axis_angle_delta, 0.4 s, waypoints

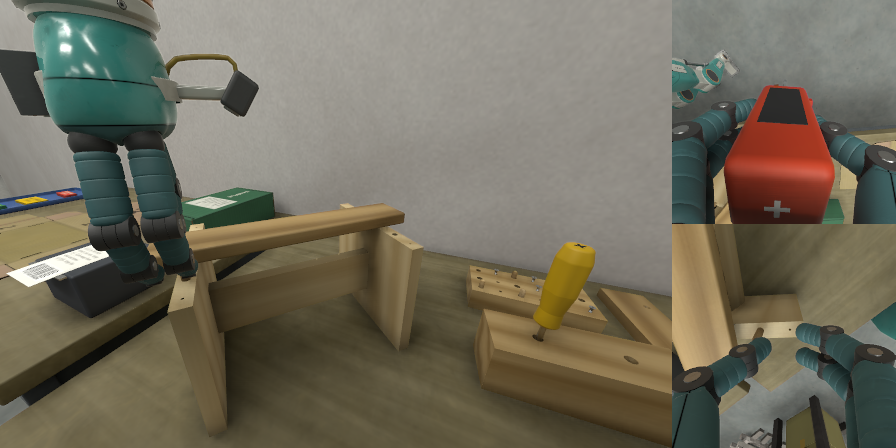R 373 136 973, 3 0 -100, -91 -42 -3, 20, tips 0 -19 145, 12 18 146, -12 17 146. L 167 527 1134, -2 1 -100, 54 84 -1, 35, tips 0 25 144, 12 -27 146, -12 -27 146. Base. Head 0 22. Camera 201 0 1068, 93 0 -38, 0 -100 0

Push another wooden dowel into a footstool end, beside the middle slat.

right position: 0.0 0.0 -0.5; rotation: 0.42 -0.89 0.17 0.1; gripper: 2.0; thumb: 0.0 0.0 0.0; index: 0.0 0.0 0.0; middle: 0.0 0.0 0.0
left position: 0.0 0.0 0.1; gripper: 2.0; thumb: 0.0 -4.4 -2.6; index: 0.0 4.0 -2.0; middle: 0.0 3.9 -1.7
